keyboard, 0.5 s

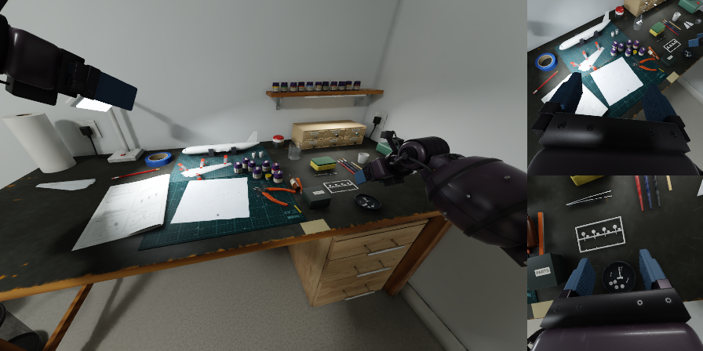R 343 301 478, -11 77 63, 98 0 18, 70. L -262 32 328, 39 50 78, 85 13 -51, 94. Camera 387, 0 52 85, 100 0 0

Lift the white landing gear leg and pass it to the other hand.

R> d1 f24 s12 e1 x46
